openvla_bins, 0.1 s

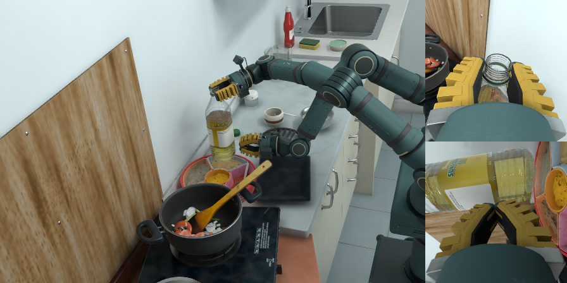R 105 12 1851, -97 -2 24, 12 83 55, 0. L 12 -164 1781, -89 44 -14, -36 -47 80, 29. Camera 1212, -12 -83 -55

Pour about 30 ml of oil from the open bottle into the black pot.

116 134 119 129 136 133 2 128 128 127 127 127 128 57
